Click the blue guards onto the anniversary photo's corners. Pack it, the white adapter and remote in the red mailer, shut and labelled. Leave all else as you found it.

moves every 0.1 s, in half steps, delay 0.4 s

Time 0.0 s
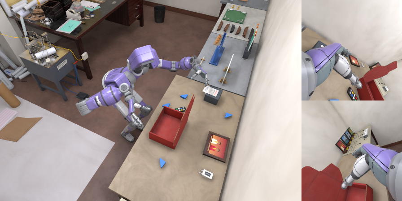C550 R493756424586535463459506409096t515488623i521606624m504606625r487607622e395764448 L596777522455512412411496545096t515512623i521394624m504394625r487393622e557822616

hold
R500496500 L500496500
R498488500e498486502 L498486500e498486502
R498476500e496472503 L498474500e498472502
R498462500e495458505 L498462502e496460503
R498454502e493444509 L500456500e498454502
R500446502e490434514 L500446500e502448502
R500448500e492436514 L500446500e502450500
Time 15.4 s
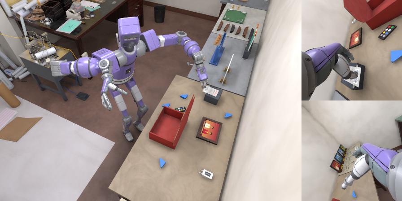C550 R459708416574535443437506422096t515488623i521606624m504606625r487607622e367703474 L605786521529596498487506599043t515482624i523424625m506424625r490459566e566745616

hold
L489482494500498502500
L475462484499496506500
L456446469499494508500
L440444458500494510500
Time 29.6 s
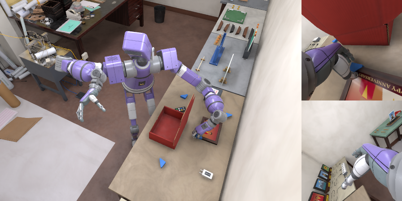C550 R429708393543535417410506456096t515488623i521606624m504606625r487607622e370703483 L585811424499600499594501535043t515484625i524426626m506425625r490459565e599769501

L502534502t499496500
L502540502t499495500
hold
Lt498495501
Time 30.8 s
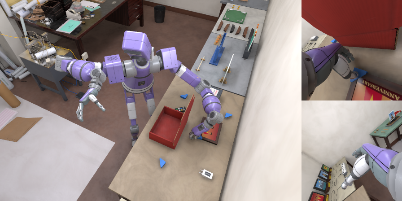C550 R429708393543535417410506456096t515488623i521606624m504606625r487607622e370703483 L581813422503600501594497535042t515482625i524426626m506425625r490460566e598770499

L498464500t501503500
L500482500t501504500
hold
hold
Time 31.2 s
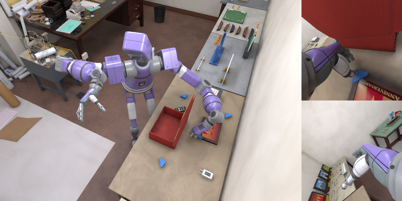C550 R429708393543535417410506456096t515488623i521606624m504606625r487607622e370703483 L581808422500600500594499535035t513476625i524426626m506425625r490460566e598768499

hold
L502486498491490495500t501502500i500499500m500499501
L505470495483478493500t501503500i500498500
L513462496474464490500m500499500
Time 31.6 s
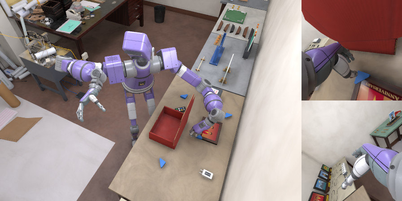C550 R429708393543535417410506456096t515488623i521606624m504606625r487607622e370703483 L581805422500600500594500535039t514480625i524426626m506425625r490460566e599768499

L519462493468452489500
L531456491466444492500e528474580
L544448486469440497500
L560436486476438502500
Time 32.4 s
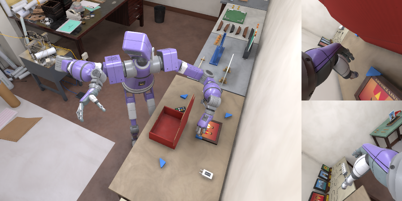C550 R429708393543535417411506456096t515488623i521606624m504606625r487607622e370703483 L593787417517595474557512581044t515483625i524424626m506424625r490460566e606761519

L571416512489438516500
L558422520488436514500
L544428529488434514500
L524438536487434516500
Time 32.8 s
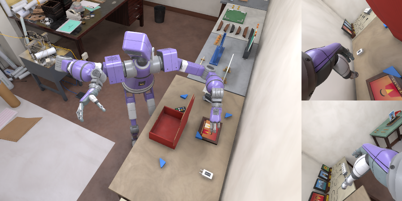C550 R429708393543535417410506456096t515488623i521606624m504606625r487607622e370703483 L607773417519595474520522596044t515483625i524424626m506424625r490460566e609754523

L505452544487436516500
L484470547484440515500
L468482548484446513500
L459494544491466508500
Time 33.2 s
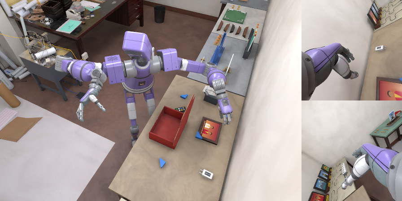C550 R429708393543535417410506456096t515488623i521606624m504606625r487607622e370703483 L617756424521594475467531589044t515483625i524424626m506424625r490460566e610749525

L461502535
L475506520
hold
L498502500
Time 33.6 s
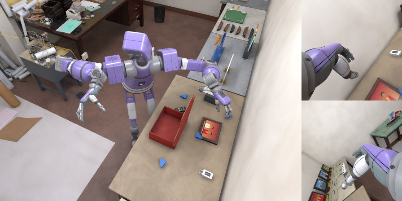C550 R429708393543535417410506456096t515488623i521606624m504606625r487607622e370703483 L612753432522594473440535572044t515483625i524424626m506424625r490460566e610747528

hold
hold
hold
L495478495499494504500
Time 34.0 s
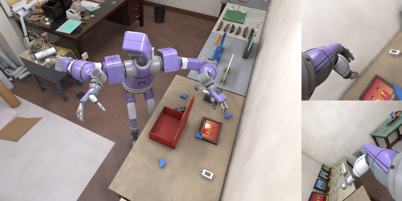C550 R429708393543535417410506456096t515488623i521606624m504606625r487607622e370703483 L609753435522594473440535572044t515483625i524424626m506424625r490460566e610745530

L490454488497486509500
L478438479496480511500
L472438476494478511500
L465442475494478511500e487486403
L463448476496480511500e488460419
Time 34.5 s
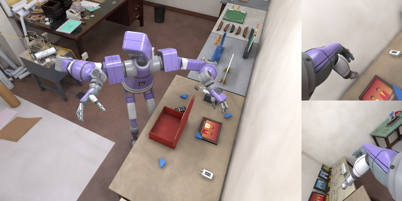C550 R429708393543535417410506456096t515488623i521606624m504606625r487607622e370703483 L608749434520594473436533569044t515483625i524424626m506424625r490460566e610749524

L457448475498482511500e494430440
L451450472497484509500e498402464
L446452469495482509500e494380475
L440454468496482511500e483378470
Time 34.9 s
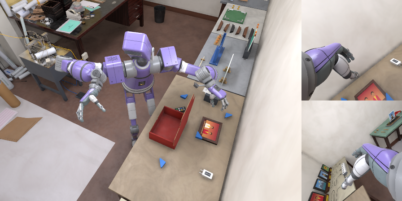C550 R429708393543535417410506456096t515488623i521606624m504606625r487607622e370703483 L601737429517595473423530557044t515483625i524424626m506424625r490460566e608747504

Re500500500 L429454463496480513500e467380463
L420456457498480513500e451382454
L411460452496478511500e436390444
L407466453496478511500e425404442
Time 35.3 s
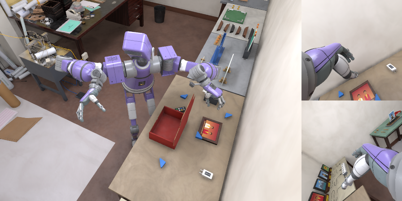C550 R429708393543535417410506456096t515488623i521606624m504606625r487607622e370703484 L590727423514595473415525546044t515483625i524424626m506424625r490460566e606725496

L400476450496476513500e415416440
L398486450498476513500e407428441
L398496448498476513500e399436446
L400504450498478513500e398450450
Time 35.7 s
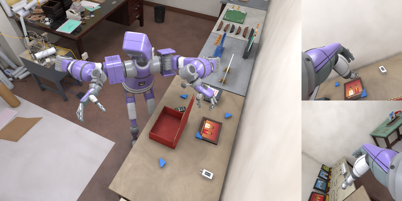C550 R429708393543535417410506456096t515488623i521606624m504606625r487607622e370703484 L572719413510596473407519532044t515483625i524424626m506424625r490460566e594703486

L400516448496476513500e394464449
L404526449496476513500e399488446
L408538449498480511500e403510444
L413552452499486508500e414528446
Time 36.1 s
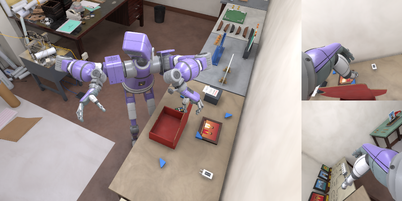C550 R429708393543535417410506456096t515488623i521606624m504606625r487607622e370703484 L551718403506596473402510515044t515483625i524424626m506424625r490460566e573689474

L419562453499490504500e421538451
L426570456498494502500e428542458
L436584458500496502500e438558456
L445592463e452574457
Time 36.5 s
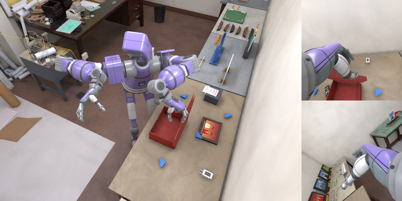C550 R429708393543535417410506456096t515488623i521606624m504606625r487607622e370703483 L530727392503596473400503499044t515483625i524424626m506424625r490460566e553690462

L458598467498498502500e463576462
L466606469498496502500e468580469
Re500502498 L480602475e478576475
L488612480500496500500
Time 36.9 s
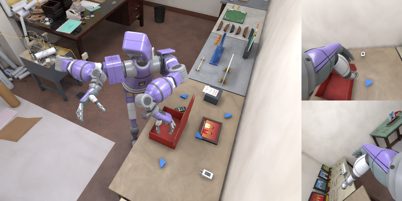C550 R429708393543535417410506456096t515488623i521606624m504606625r487607622e370703484 L517745383503596473400502496044t515483625i524424626m506424625r490460566e540701453

L499610482498496500500
L506614485500496502500e496580489
L514610489e507584493
L521612492500496502500e508582497
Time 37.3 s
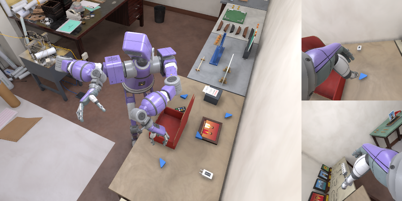C550 R429708393543535417410506456096t515488623i521606624m504606625r487607622e370703483 L513767378503596473400501493044t515483625i524424626m506424625r490460566e534718448

L528608495e513572502
L528598497498498500500e513566504
L524582500e511558506
L518560501e507544505
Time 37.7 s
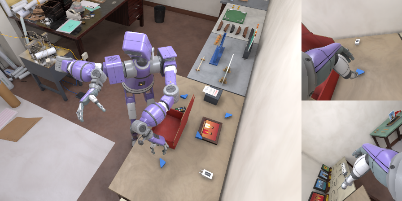C550 R429708393543535417410506456096t515488623i521606624m504606625r487607622e370704483 L516787376502596473400500491044t515483625i524424626m506424625r490460566e534734446

L510530500
hold
hold
hold
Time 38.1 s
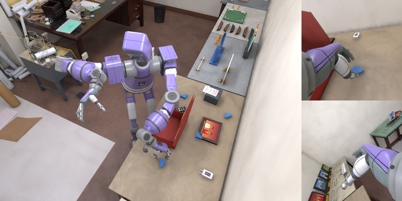C550 R429708393543535417410506456096t515488623i521606624m504606625r487607622e370703483 L521804376502596472400500490044t515483625i524424626m506424625r490460566e536746447

hold
L502522500500498500500
L504544499
L502554500e483538505
L502544500e485534505
L500526500
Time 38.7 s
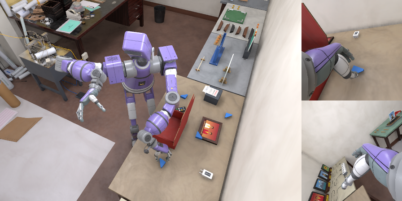C550 R429708393543535417410506456096t515488623i521606624m504606625r487607622e370703483 L521805376502596472400500490044t515483625i524424626m506424625r490460566e536747447

L500510500
hold
Lt500496499i500504499m500502500
Lt500494499i500506499m500505500
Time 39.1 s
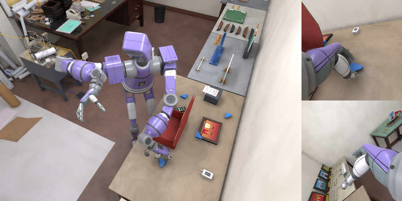C550 R429708393543535417410506456096t515488623i521606624m504606625r487607622e370704483 L522815376503596473401500489044t515483625i524424626m506424625r490460566e533754449

Lt500494500i500505500
Li500504500m500505500
Lt500497500i500504500m500505500
Lt500496500i500505500m500505500
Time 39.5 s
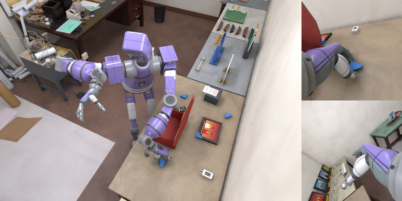C550 R429708393543535417410506456096t515488623i521606624m504606625r487607622e370704483 L522816376503596472401500489038t515480624i524427625m506426625r490460566e533754449

Lt499500500m501500500
Lt500497500i499500500m500501500
Lt500492498i499501499m500503499r500500499
Lt501491498r500500497
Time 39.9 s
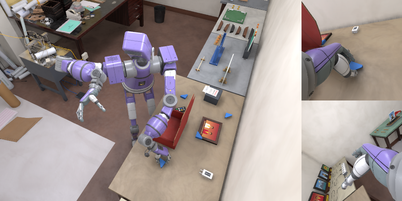C550 R429708393543535417410506456096t515488623i521606624m504606625r487607622e370704483 L522816376503596472401500489029t515477625i524432625m506432625r490460566e533754449

L500498500t501494499
L500482500r500500497
L500466500t500495499i500503500r500500497
L500458500
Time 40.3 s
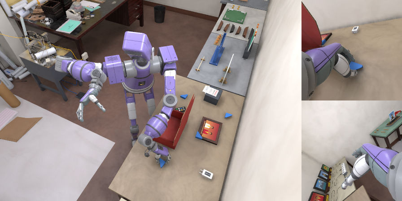C550 R429708393543535417410506456096t515488623i521606624m504606625r487607622e370704483 L522816376503596472401500489029t515475624i524431625m506431626r490460564e533754449

L500464502r500499497
L500476500
Lt500493499i499504499m500505499r500499498
Lr500499499
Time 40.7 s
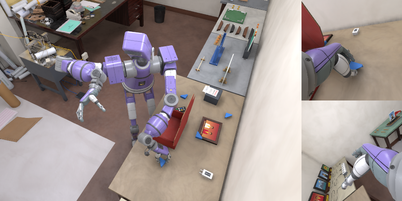C550 R429708393543535417410506456096t515488623i521606624m504606625r487607622e370704483 L522810376503596472401500489029t515475624i524432625m506431625r490460561e535751448

Lr500499499
Lt500492498r500499499
hold
L500496500m500505498r500500499
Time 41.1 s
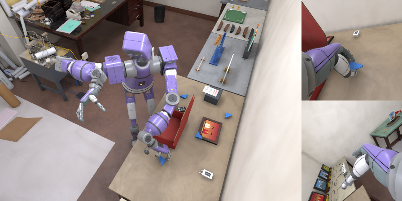C550 R429708393543535417410506456096t515488623i521606624m504606625r487607622e370704483 L522807376503596472401500489028t515475624i524432625m506432626r490458558e536750448

L493476497
L488448492t501491498
L482420487500502500500i500504499
L479402485502504498500r500499499
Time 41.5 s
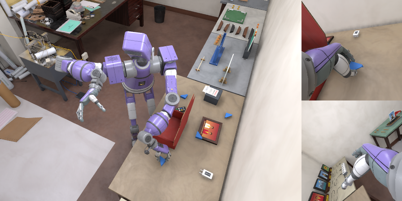C550 R429708393543535417410506456096t515488623i521606624m504606625r487607622e370704483 L521807376503596472401500489028t515475624i524432625m506432626r490457557e536750448

L479392485502510498500e481434493
L483388485502514500500
L492388487502520500500
L498386488504524497500
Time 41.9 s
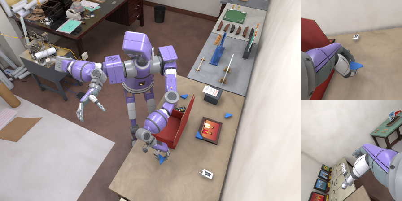C550 R429708393543535417410506456096t515488623i521606624m504606625r487607622e370703483 L517789373503596473400500492028t515475624i524433625m506432625r490457556e533742447

L507386491504528497500e519428505
L515386493504528497500e526424510
L528388497502530498500e545430515
L539390503502530500500e554438517
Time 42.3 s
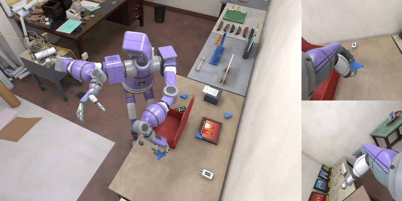C550 R429708393543535417410506456096t515488623i521606624m504606625r487607622e370703483 L516766371500597475400502506028t515475624i524433625m506432625r490457556e533729446

L554400509502530500500e569444523
L567408513502532500500
L582426518502532500500
L591436523502532500500
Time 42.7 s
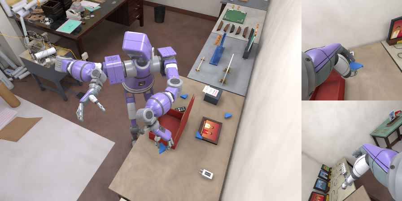C550 R429708393543535417410506456096t515488623i521606624m504606625r487607622e370704483 L521746371497597477403502525028t515475624i524433625m506432625r490457556e540715449

L602456527502530500500
L607470532502530500500e609500554
L607490534500528500500e605508559
L608502536500528500500e600516564
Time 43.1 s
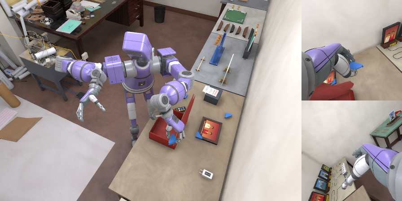C550 R429708393543535417411506456096t515488623i521606624m504606625r487607622e370704483 L536730374492597479411503546028t515475624i524433625m506432625r490457556e558707455

L608520538500526500500e594532565
L604528539500524500500e586548566
L602538539496522501500e579548568
L598546538494522499500
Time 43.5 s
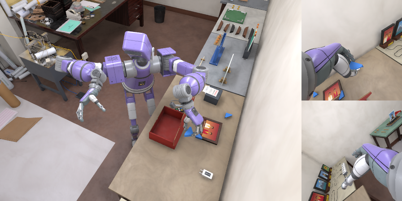C550 R429708393544535417411506456096t515488623i521606624m504606625r487607622e370704483 L561727382488598482424503565028t515475624i524433625m506432625r490457556e580708467

L592552539493522497500
L588562540493522497500
L586570540493522495500
L579574537493522495500
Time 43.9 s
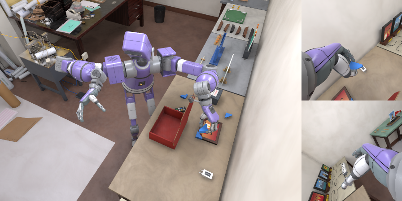C550 R429708393544535417411506456096t515488623i521606624m504606625r487607622e370704483 L579734389486597481434505575028t515475624i524433625m506432625r490457556e597718482

L575582536493522495500
L569586535495520497500
L563590534497520496500e516526560
L558596533498520498500e511522553
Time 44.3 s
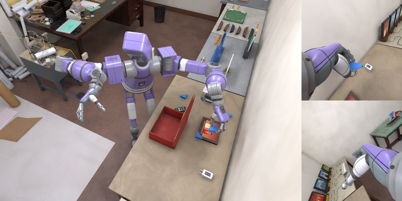C550 R429708393544535417411506456096t515488623i521606624m504606625r487607622e370704483 L597747397486597479447511584028t515475624i524433625m506432625r490457556e607728498

L550600530500516500500e507522539
L543602527503512504500
L532610523507506505500
L524610520509502505500
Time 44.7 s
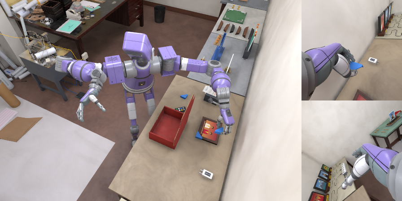C550 R429708393543535417410506456096t515488623i521606624m504606625r487607622e370704483 L611768405484596479462514591028t515475624i524433625m506432625r490457556e610735511

L513608518511500506500
L504602513509500507500
L499584508507500505500
L497560505505500503500
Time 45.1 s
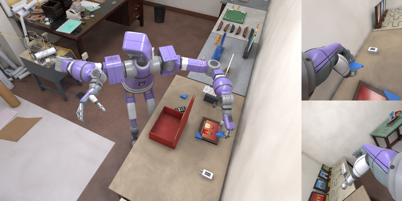C550 R429708393543535417410506456096t515488623i521606624m504606625r487607622e370704483 L617790410481597484466509594028t515475624i524433625m506432625r490457556e611740515

L496530503
hold
hold
hold
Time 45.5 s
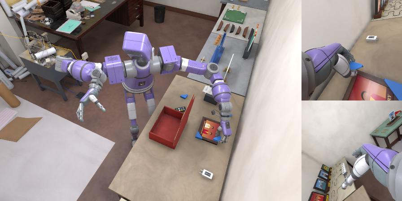C550 R429708393543535417410506456096t515488623i521606624m504606625r487607622e370704483 L617806412477597489465503594028t515475624i524433625m506432625r490457556e610745513

hold
L502516498502500500500t502492499i499504499m500506498
L501530496502500498500
L499536496e496506489
L500528498500498498500
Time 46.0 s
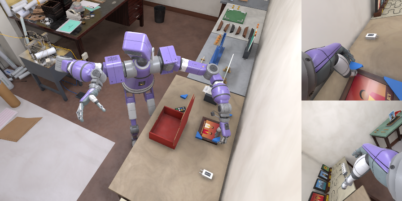C550 R429708393543535417410506456096t515488623i521606624m504606625r487607622e370704483 L617806412477597489465503594028t515475624i524433625m506432625r490457556e610745512

L500520502
L499514506t500493499i499503500m500503499
L499506504t500498500i500501500m500501500
L498502502t500501500i500499500m500499500
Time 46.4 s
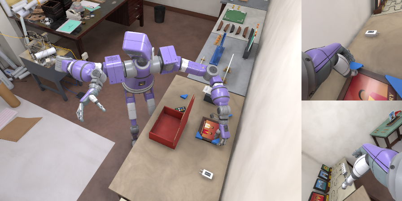C550 R429708393543535417410506456096t515488623i521606624m504606625r487607622e370703483 L617812411478597489465503594028t517476625i524433625m506433625r490457556e609746510

Lt500502500m500499500
Lt500502500i500498500m500498500
Lt500503500i500498500m500498500
Lt500506500i500495500m500494500r500501502
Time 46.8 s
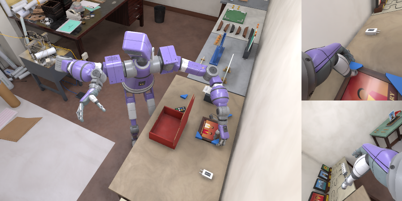C550 R429708393543535417410506456096t515488623i521606624m504606625r487607622e370703483 L617814412479597489465503594030t516477625i524431625m506431626r490457556e609747511

Lt499506500r500501505
Lt499506500r500501505
Lt498504500i500498500r500501505
L500498498r500501505
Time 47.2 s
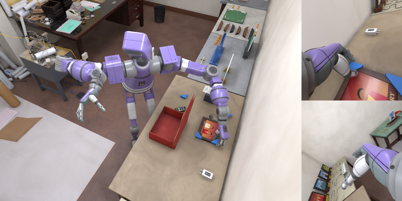C550 R429708393543535417410506456096t515488623i521606624m504606625r487607622e370703483 L617814412479597489465502594035t517479625i524429625m506428626r490457556e609747511

L501484492503500493500r500502504
L503472483507500485500t498501500r500501503
L507478468514502473500t500498500
L508498462519502466500
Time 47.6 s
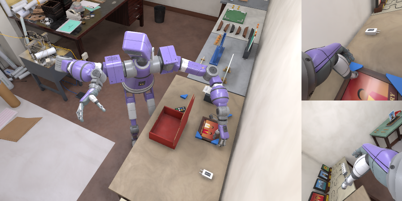C550 R429708393543535417410506456096t515488623i521606624m504606625r487607622e370703483 L617814412479597489465502594043t516483625i524425625m506425626r490459563e609747511

L505520471514500473500
L502530489
L501534504t500499500
L499544508t500497500
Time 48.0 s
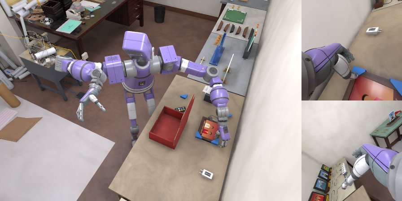C550 R429708393543535417410506456096t515488623i521606624m504606625r487607622e370703483 L619811406497600500466499594043t515483625i524425625m506425626r490460566e608746503

L501544506
Lt501498500
Lt501498501
Lt502497501
